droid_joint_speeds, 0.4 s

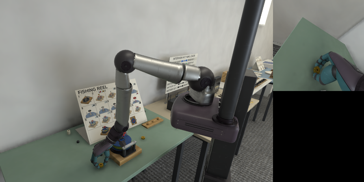R joints -30 79 -10 100 -31 -40 15, 462 218 21, 0 0 -100, 68 73 0, 18, tips 15 30 124, 24 63 125, 6 63 125, -10 40 59, -21 40 54. Torso joints 940. Base. Camera 17 857 732, 36 -86 -35, -91 -41 6

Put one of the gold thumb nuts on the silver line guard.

[0.18, -0.43, -0.08, 0.37, -0.79, -0.10, 0.03, 0.97, 0.000, 0.000, 0.000, 0.000, 0.000, 0.000, 0.000, 0.000, 0.000, -0.002, 0.004, -0.005, -0.001, 0.003, -0.006, -0.006, 0.000, 0.000, 0.000]
